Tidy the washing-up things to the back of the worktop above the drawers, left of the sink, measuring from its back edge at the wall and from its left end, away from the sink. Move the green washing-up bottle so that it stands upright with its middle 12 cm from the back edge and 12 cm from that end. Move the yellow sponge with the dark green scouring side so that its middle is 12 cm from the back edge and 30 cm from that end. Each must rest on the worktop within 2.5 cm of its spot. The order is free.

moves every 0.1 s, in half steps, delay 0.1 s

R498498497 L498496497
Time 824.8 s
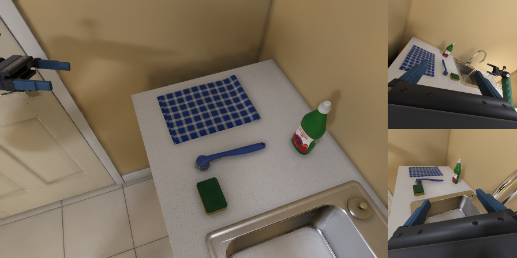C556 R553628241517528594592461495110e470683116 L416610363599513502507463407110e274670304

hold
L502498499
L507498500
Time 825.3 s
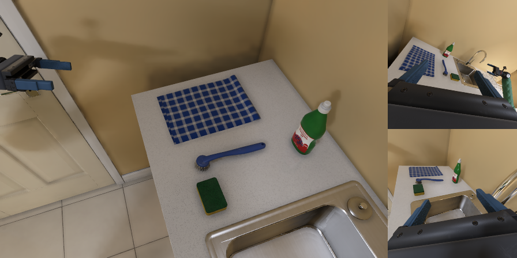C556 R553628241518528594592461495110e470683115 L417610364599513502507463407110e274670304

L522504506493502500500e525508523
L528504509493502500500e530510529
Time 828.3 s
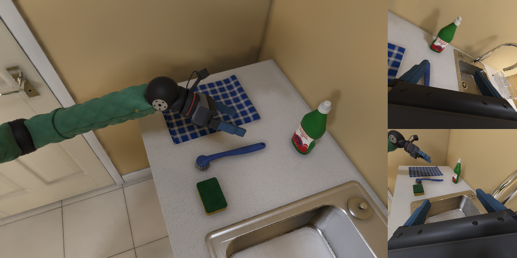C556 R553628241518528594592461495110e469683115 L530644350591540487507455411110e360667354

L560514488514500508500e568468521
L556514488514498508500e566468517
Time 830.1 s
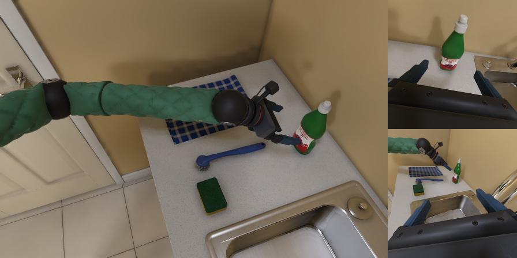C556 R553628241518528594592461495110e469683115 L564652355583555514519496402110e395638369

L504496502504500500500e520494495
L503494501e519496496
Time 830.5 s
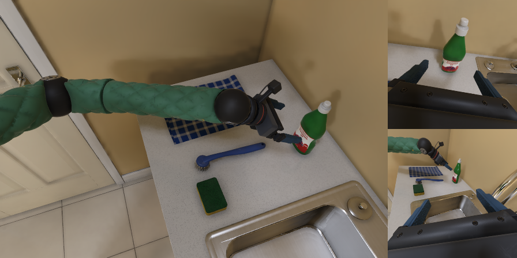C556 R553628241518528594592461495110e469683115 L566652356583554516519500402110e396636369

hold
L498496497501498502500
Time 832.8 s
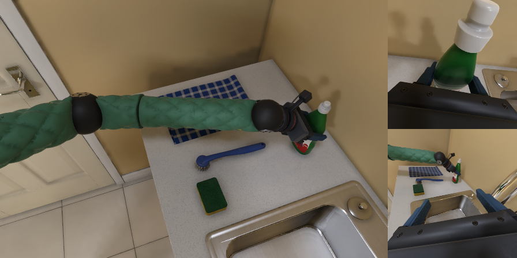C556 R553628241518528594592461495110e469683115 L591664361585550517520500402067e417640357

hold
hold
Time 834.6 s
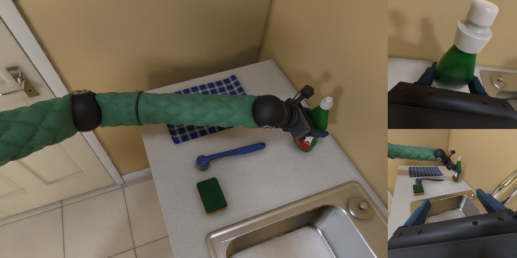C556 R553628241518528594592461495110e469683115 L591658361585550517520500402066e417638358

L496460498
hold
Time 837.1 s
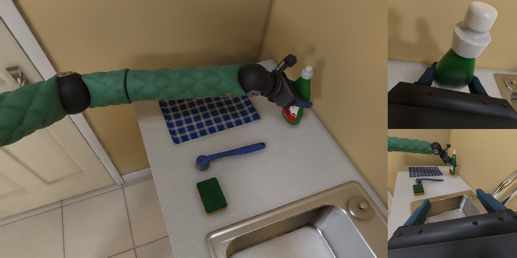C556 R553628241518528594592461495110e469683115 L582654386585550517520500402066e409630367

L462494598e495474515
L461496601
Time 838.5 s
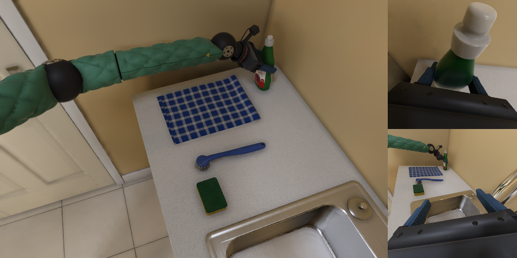C556 R553628241518528594592461495110e469683115 L567664432585550517519500402066e403624373

hold
hold
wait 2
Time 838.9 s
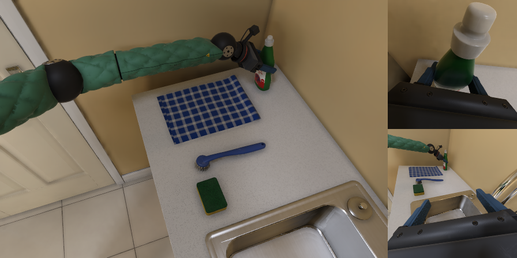C556 R553628241518528594592461495110e469683115 L567664432585550517519500402066e403624373

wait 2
L501494497498500504500
L503496498498500508500
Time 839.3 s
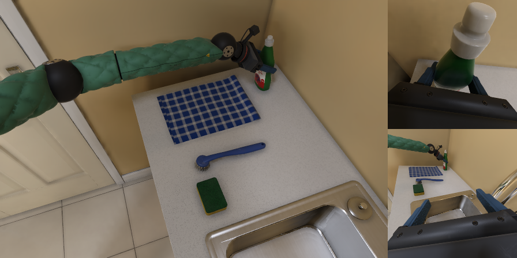C556 R553628241518528594592461495110e469683115 L567664432585550517519500402066e403624373

L505496497499500510500
L503498498499500510540
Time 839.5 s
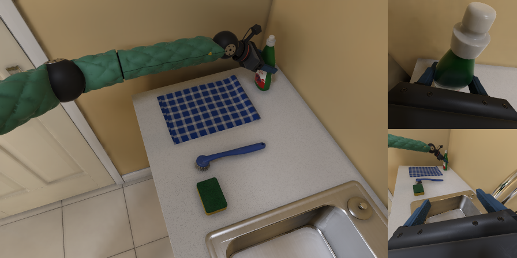C556 R553628241518528594592461495110e469683115 L568664432583553516519500402066e405623372

L501496497499500505540
L498494497499500503540
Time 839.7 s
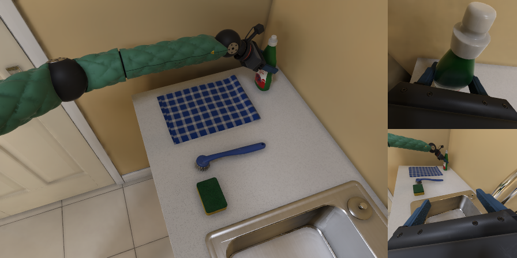C556 R553628241518528594592461495110e469683115 L569664432581556516519500402066e407622372

L496494498500500500534
hold
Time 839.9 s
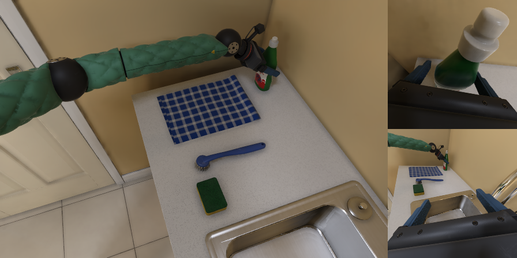C556 R553628241518528594592461495110e469683115 L569664432581556516519500402108e407622372

L498496497
L495494496
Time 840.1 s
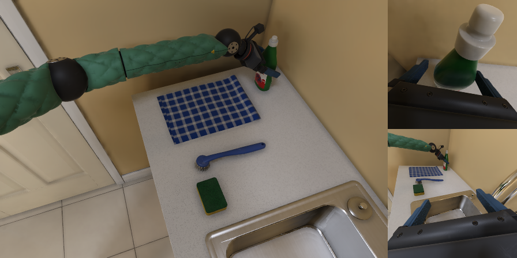C556 R553628241518528594592461495110e469683115 L569664432581556516519500402110e407622372

L476488491
L451480487
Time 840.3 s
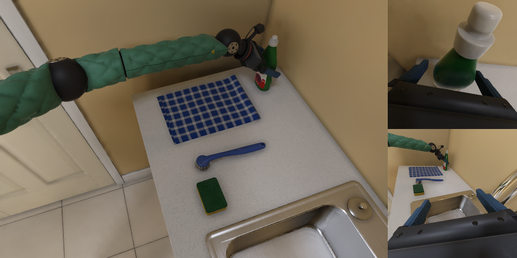C556 R553628241518528594592461495110e469683115 L568664432581556516519500402110e407622372

L417470484
R496496498 L399466478
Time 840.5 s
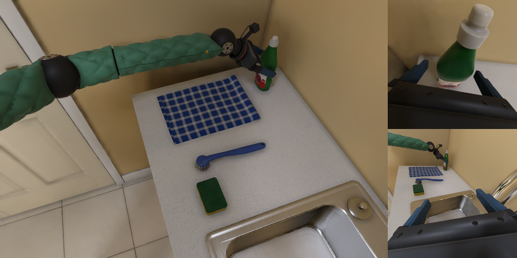C556 R553628241517528594592461495110e469683115 L563662431581556516519500402110e401621374

L407468480
L434476483
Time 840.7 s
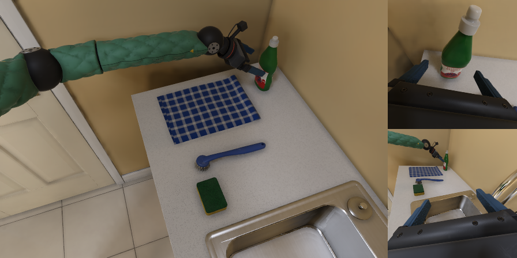C556 R553627241518528594592461495110e469683115 L552659429581556516519500402110e388620379

L465488488
R502500496
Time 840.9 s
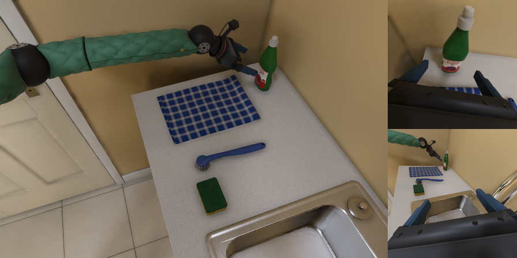C556 R552627241518528594592461494110e469683115 L547658428582556516519500402110e381618382

R501498497
hold
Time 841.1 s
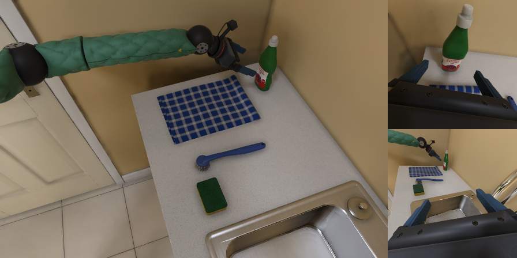C556 R553628241518528594592461495110e469683115 L546658427581556516519500402110e379618382

L496492498
hold
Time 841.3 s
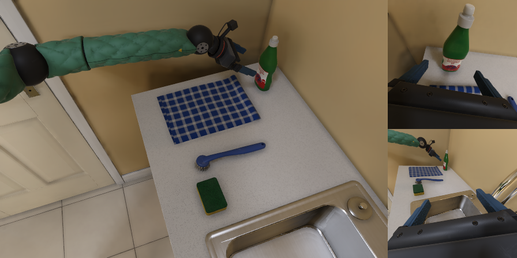C556 R553628241517528594592461495110e469683115 L546658428581556516519500402110e379618382

L495492496
R498498497 L497492495
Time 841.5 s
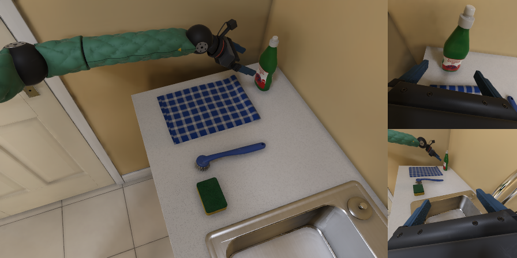C556 R553628241517528594592461495110e469683115 L545657428581556516519500402110e378618382

L498492497
hold
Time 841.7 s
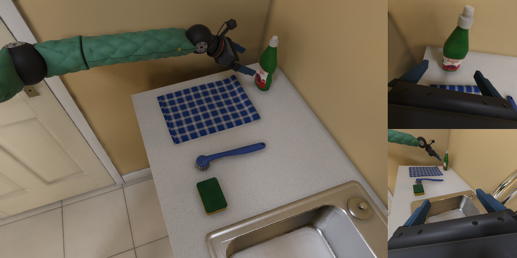C556 R553628241518528594592461495110e469683115 L545657427581556516519500402110e378618382

hold
hold
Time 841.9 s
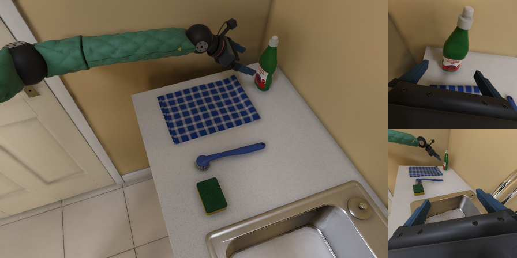C556 R553628241518528594592461495110e469683115 L545657428581556516519500402110e378617382

L496496477500504500500
L495498452500508500500
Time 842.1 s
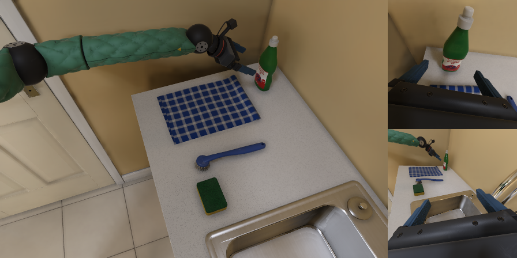C556 R553628241518528594592461495110e469683115 L545657427581556515519500402110e378617382

L493500421501514502500
L491500401499518503500
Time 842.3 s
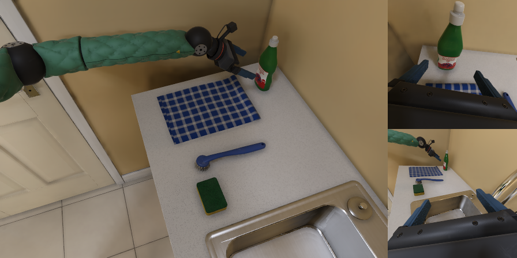C556 R553628241518528594592461495110e469683115 L545657421582556513515500401110e377618383

R500496496 L490502390499520503500
L488504384499522503500
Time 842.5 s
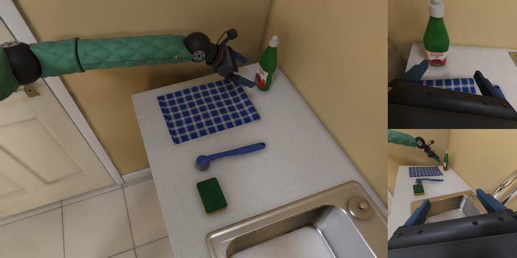C556 R553628241518528594592461495110e469683115 L544658411582557507509500400110e375618383

L487504382499524503500e497504499
L483504383499526503500
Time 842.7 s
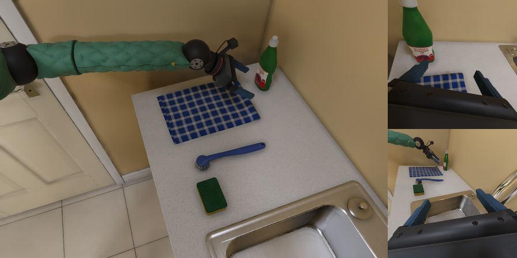C556 R553628241518528594592461495110e469683115 L543658399582558501501500400110e372618383

L482504385500526504500
L479504385500528504500
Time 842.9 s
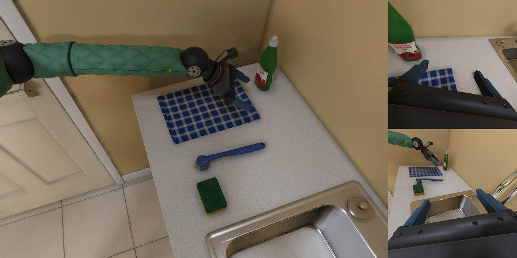C556 R553628241518528594592461495110e469683115 L541659388581559493492500400110e370617384

L477504384499528503500
L474506383499530503500
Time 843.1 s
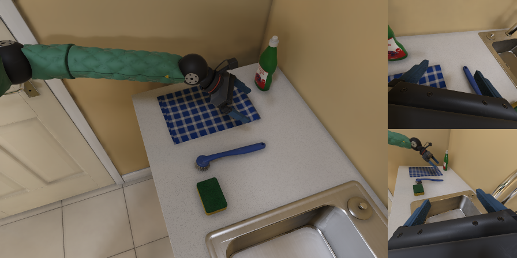C556 R553628241518528594592461495110e469683115 L539660376579560486482500402110e369618384

L470506384502532503500
L466506386502534503500
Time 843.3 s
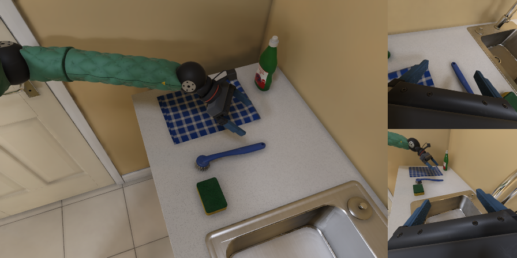C556 R553628241518528594592461495110e469683115 L537661364576561478472500404110e368618384

L458506388500534504500
L455506390500536504500
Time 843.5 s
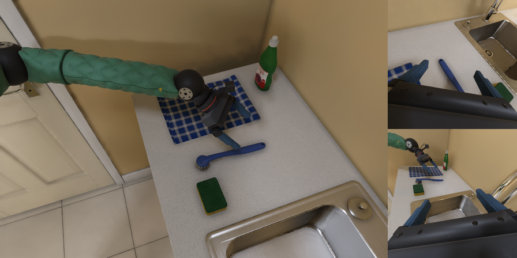C556 R553628241518528594592461495110e469683115 L533662353572562469461500408110e367619384

L451506399502536503500
L448508406502538503500
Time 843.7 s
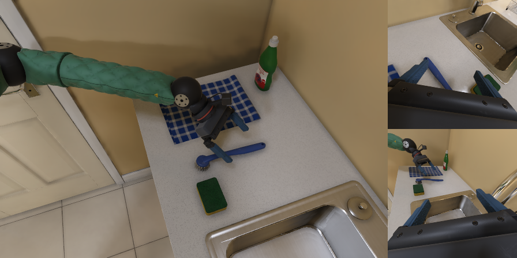C556 R553628241518528594592461495110e469683115 L528663342567563461450500413110e366619384

L443510413503538505500
L440508421503538505500
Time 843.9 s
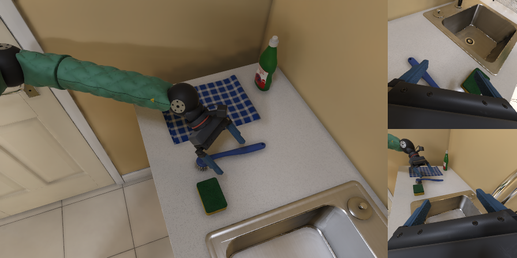C556 R553628241518528594592461495110e469683115 L523664333561564453439500421110e365620383

L438508432502538503500e499504498
L438506446502536503500
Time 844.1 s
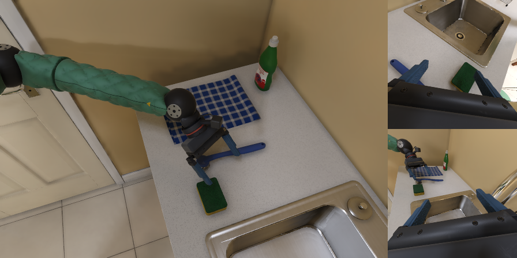C556 R553628241518528594592461495110e469683115 L516665325553566447429500430110e364620383

L446504459504530502500
L462504474503520501500
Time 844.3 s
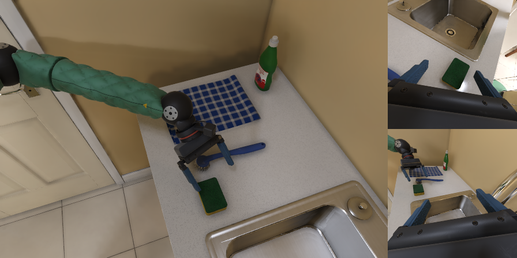C556 R553628241518528594592461495110e469683115 L510666320546567441421500439110e363619384

L479502487501510502500
hold
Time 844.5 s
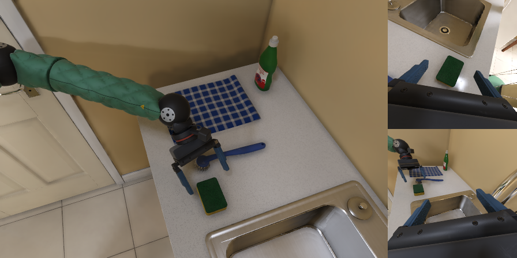C556 R553628241518528594592461495110e469683115 L507667318542567439417500444110e362619384

L499496498500502500500
hold
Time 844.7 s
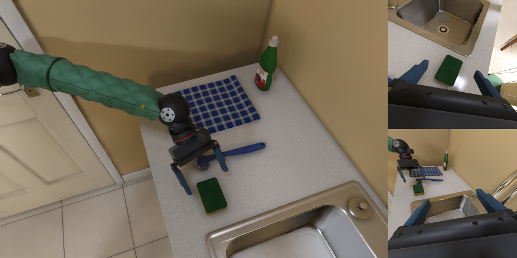C556 R553628241518528594592461495110e469683115 L506667318541568439417500444110e362619384

L498496497
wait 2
L499498498
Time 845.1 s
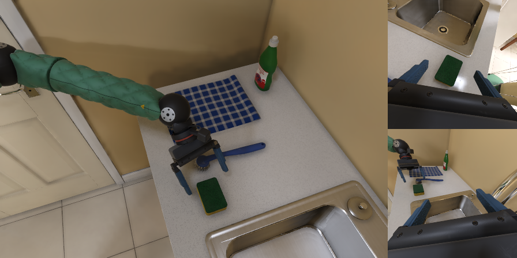C556 R553628241518528594592461495110e469683115 L506667318541567438417500445110e362619384

L501502497
hold
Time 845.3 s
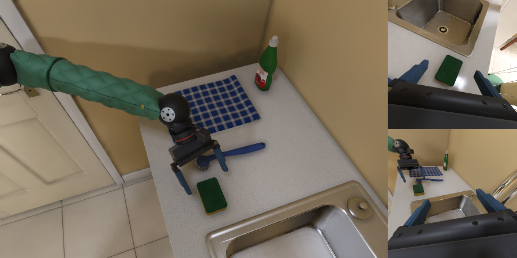C556 R553628241518528594592461495110e469683115 L506667318541567438417500445110e362619384

hold
hold
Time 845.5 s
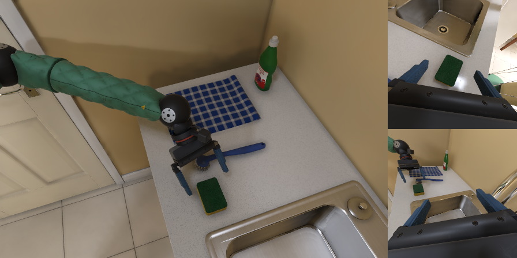C556 R553628241518528594592461495110e469683115 L507668318541567438417500445110e362620384

L504510491
L509528483
L516550472
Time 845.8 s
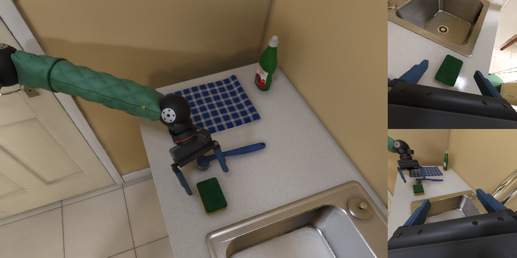C556 R553628241518528594592461495110e469683115 L507668318541567439417500445110e362620383

L519560468
L517558469
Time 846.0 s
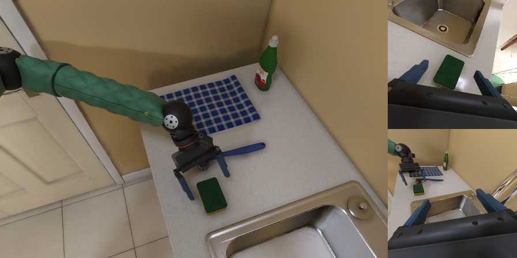C556 R553628241518528594592461495110e469683115 L509673315541567438417500445110e364623382

L514544476
L510534481
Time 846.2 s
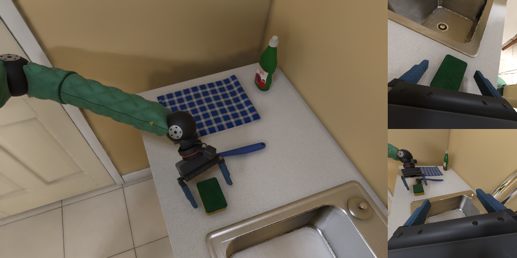C556 R553628241518528594592461495110e469683115 L511680312541567438417500445110e367627380

L506526483
L502514492
